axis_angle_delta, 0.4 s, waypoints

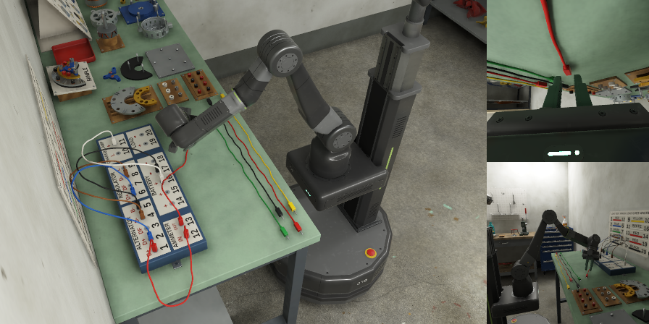R 503 -200 43, -42 -57 -71, 80 -60 0, 19. Base. Camera 826 958 1146, -27 -62 -74, -91 42 -1

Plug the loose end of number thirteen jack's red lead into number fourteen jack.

position: -1.5 -2.0 -2.5; rotation: 0.02 0.00 1.00 4.9
base: 0.0 0.0 0.0
